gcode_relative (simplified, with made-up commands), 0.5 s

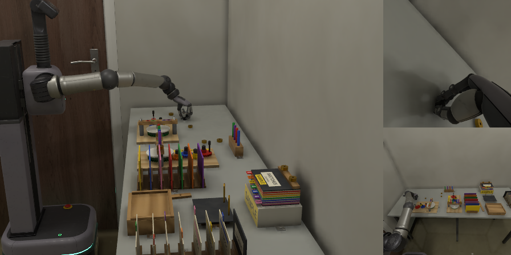R 702 -13 15, 0 0 -100, 97 -26 0, 9, tips 12 25 105, 20 45 106, 6 48 106, -8 34 55. Base. Camera 472 -2193 655, 11 95 -30, 99 -12 -1

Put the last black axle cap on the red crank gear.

G91 G1 X-23.8 Y-11.1 Z37.5 A0.0 B0.1 C2.1 S0.0
M100 (thumb) 0.0 3.1 -0.4
M100 (index) -0.3 -2.5 -0.6
M100 (middle) -0.1 -2.6 -0.8
M100 (ring) 0.0 0.1 -3.6
